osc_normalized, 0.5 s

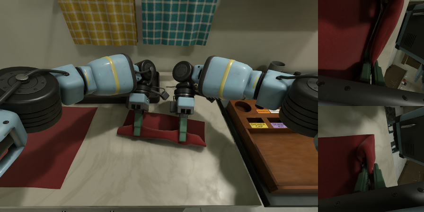R 466 -74 828, -77 8 -63, -63 6 77, 12. L 488 72 824, -77 7 -63, -63 7 77, 5. Base. Head 0 45. Camera 227 0 1208, 71 0 -71, 0 -100 0

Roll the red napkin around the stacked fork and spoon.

[0.001, 0.001, 0.002, -0.002, 0.017, -0.003, 0.83, 0.000, 0.000, 0.001, 0.003, 0.028, 0.000, 0.96, 0.000, 0.000, 0.000, 0.000, 0.000]
